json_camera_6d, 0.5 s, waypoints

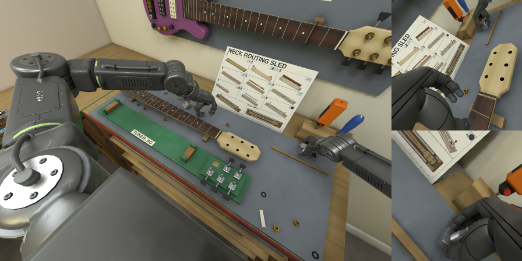R 462 87 668, 0 61 79, 40 -73 56, 20, tips 12 22 104, 20 55 106, 5 55 104, -8 34 52, -18 33 47. L 36 -64 595, 0 62 79, -93 30 -23, 32, tips 12 -17 104, 20 -62 106, 5 -62 105, -8 -34 55, -18 -33 50. Base. Head 33 52. Camera 617, 0 -61 -79
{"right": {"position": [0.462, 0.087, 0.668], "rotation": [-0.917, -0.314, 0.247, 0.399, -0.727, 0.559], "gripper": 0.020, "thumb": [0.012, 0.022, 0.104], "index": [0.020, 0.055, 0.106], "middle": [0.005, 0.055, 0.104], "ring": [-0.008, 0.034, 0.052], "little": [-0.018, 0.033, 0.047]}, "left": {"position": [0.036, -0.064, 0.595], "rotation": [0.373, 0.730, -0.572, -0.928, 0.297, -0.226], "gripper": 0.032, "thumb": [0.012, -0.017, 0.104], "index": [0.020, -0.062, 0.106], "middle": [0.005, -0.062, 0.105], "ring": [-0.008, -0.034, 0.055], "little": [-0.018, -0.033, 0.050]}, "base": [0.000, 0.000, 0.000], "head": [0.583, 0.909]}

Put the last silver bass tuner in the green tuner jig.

{"right": {"position": [0.360, 0.079, 0.630], "rotation": [-0.998, -0.002, 0.063, 0.037, -0.830, 0.557], "gripper": 0.005, "thumb": [0.015, 0.043, 0.097], "index": [0.018, 0.043, 0.102], "middle": [0.004, 0.047, 0.101], "ring": [-0.008, 0.034, 0.050], "little": [-0.017, 0.033, 0.045]}, "left": {"position": [0.037, -0.064, 0.595], "rotation": [0.373, 0.730, -0.572, -0.928, 0.297, -0.226], "gripper": 0.032, "thumb": [0.012, -0.017, 0.104], "index": [0.020, -0.062, 0.106], "middle": [0.005, -0.062, 0.105], "ring": [-0.008, -0.034, 0.055], "little": [-0.017, -0.033, 0.049]}, "base": [0.000, 0.000, 0.000], "head": [0.566, 0.901]}
